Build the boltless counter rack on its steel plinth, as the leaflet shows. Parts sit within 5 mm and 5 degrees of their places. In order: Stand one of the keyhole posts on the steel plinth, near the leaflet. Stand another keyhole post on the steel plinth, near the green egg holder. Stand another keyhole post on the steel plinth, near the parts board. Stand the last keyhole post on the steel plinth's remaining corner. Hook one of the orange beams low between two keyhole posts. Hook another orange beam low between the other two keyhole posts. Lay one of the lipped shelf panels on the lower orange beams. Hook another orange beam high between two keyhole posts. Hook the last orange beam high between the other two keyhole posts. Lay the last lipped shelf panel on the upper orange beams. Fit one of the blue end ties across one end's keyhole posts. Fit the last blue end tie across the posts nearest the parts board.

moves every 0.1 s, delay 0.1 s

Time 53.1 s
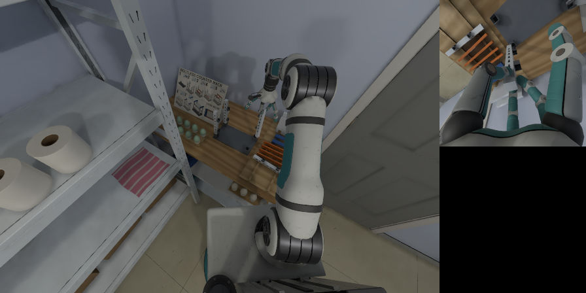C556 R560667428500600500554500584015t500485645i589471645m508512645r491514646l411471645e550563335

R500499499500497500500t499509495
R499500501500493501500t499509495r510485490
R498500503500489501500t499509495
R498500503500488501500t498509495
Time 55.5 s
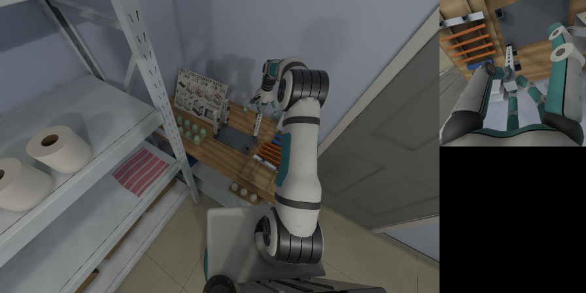C556 R557670431498600499522502598016t500484645i589471645m508513645r491514645l411471645e550567338

R502504497501500501500t499509495m497499500r508486491
R503506495502500501500t499509495
R503508494502500501500t499509495r507486491
R502509495t499510495r507487492
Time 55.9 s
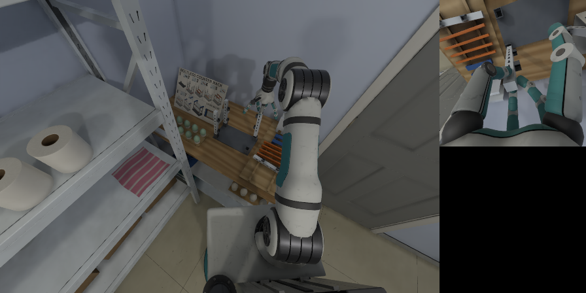C556 R558671431498600501522500598016t500484645i589471645m508513646r491513645l411471645e550566338

R501499500500500500500t499510495
R500497501t499510495m498499499r506488493
Rt499511494r508485490
Rt499511494m499498498
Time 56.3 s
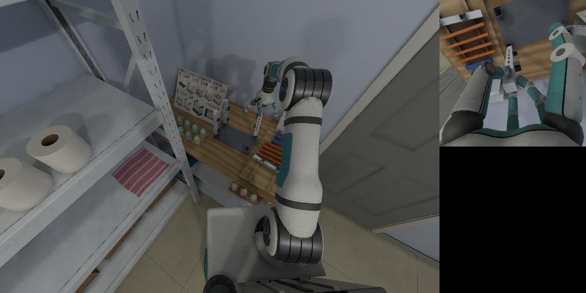C556 R558671431498600502522499598016t500483646i589471645m508513646r492513645l411471645e550566338

Rt499511494r507485490
Rt499511494r507485491
Rt499511494
R500496499t499511494r506485491
